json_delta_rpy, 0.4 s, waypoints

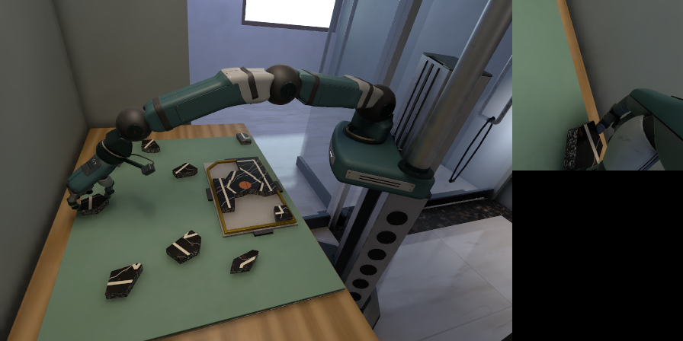R 729 453 36, 28 -18 -94, 53 85 0, 35, tips 15 11 124, 16 78 125, 6 44 70. Base. Camera 261 866 515, 13 -82 -56, -97 -23 11

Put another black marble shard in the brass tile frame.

{"arm": {"position": {"x": -30.8, "y": -31.0, "z": 45.4}, "rotation": {"roll": 0.0, "pitch": -0.2, "yaw": 0.2}, "grip": 0.21, "thumb": {"thumb_x": 0.8, "thumb_y": 11.6, "thumb_z": -1.0}, "index": {"index_x": 0.9, "index_y": -10.7, "index_z": -1.8}, "middle": {"middle_x": 0.0, "middle_y": 0.0, "middle_z": -4.4}}}
